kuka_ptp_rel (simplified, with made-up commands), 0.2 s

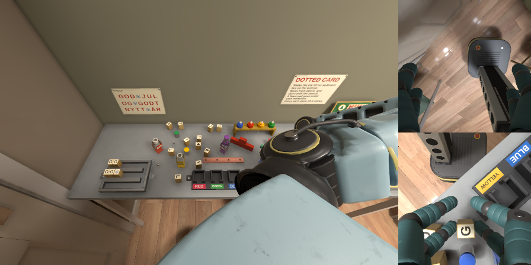R joints 52 138 -112 126 120 -50 -45, 70 -419 48, -3 44 -90, 100 6 0, 15, tips 19 -16 130, 19 15 130, -19 19 131, -19 -17 131. L joints 147 81 -117 141 119 -103 151, 281 258 297, 0 0 -100, 0 -100 0, 112, tips 19 66 131, 19 -66 131, -19 -66 131, -19 66 131. Torso joints 700. Base. Head -46 50. Camera 104 -55 596, 45 -46 -77, -71 -70 0

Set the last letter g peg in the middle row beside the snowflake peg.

R: PTP_REL {A1 -1.65, A2 1.44, A3 5.01, A4 3.80, A5 -0.71, A6 -2.32, A7 1.79}
R: GRIP(4.1)
R: SET_thumb({thumb_x 0.0, thumb_y 1.4, thumb_z -0.3})
R: SET_index({index_x 0.0, index_y -1.5, index_z -0.3})
R: SET_middle({middle_x 0.0, middle_y -2.0, middle_z -0.5})
R: SET_ring({ring_x 0.0, ring_y 1.6, ring_z -0.4})
